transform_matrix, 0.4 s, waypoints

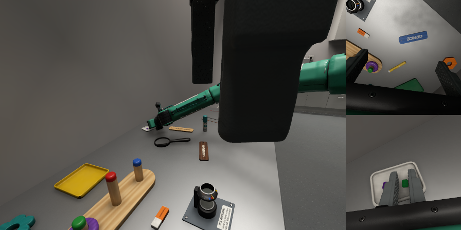R 787 -725 21, 52 -69 -50, -79 -61 1, 16. L 576 55 400, 0 0 -100, 0 100 0, 110. Base. Camera 599 165 416, 5 -94 -35, -100 -4 -5
right matrix: 0.313 -0.793 0.522 0.787 -0.393 -0.609 -0.689 -0.725 0.864 0.010 -0.503 0.021; gripper: 0.016
left matrix: -1.000 0.000 -0.002 0.576 0.000 1.000 0.002 0.055 0.002 0.002 -1.000 0.400; gripper: 0.110
base: 0.000 0.000 0.000

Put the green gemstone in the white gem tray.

right matrix: 0.313 -0.793 0.523 0.786 -0.393 -0.609 -0.689 -0.724 0.865 0.010 -0.502 0.027
